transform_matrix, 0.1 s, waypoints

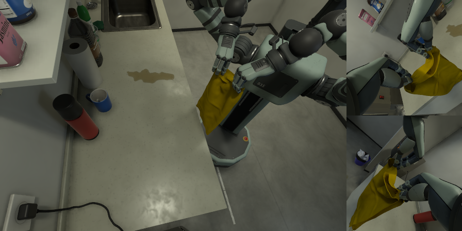R 347 -209 313, 19 6 -98, 92 33 20, 0, tips 12 34 106, 23 41 105, 2 45 107, -10 38 102. L 385 -135 327, 9 -8 -99, -71 69 -12, 0, tips 14 -33 105, 18 -43 106, 3 -38 105, -11 -38 102. Camera 822 -136 755, -44 -22 -87, -55 83 7
right matrix: -0.337 0.921 0.194 0.347 0.942 0.331 0.063 -0.209 -0.006 0.204 -0.979 0.313; gripper: 0.000; thumb: 0.012 0.034 0.106; index: 0.023 0.041 0.105; middle: 0.002 0.045 0.107; ring: -0.010 0.038 0.102
left matrix: -0.699 -0.709 0.093 0.385 -0.715 0.694 -0.083 -0.135 -0.006 -0.124 -0.992 0.327; gripper: 0.000; thumb: 0.014 -0.033 0.105; index: 0.018 -0.043 0.106; middle: 0.003 -0.038 0.105; ring: -0.011 -0.038 0.102

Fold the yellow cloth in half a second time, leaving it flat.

right matrix: -0.339 0.921 0.192 0.342 0.941 0.333 0.065 -0.205 -0.004 0.202 -0.979 0.275; thumb: 0.015 0.056 0.097; index: 0.017 0.031 0.101; middle: 0.004 0.037 0.103
left matrix: -0.699 -0.711 0.079 0.381 -0.715 0.694 -0.083 -0.130 0.004 -0.115 -0.993 0.290; thumb: 0.015 -0.051 0.097; index: 0.016 -0.032 0.101; middle: 0.004 -0.033 0.102
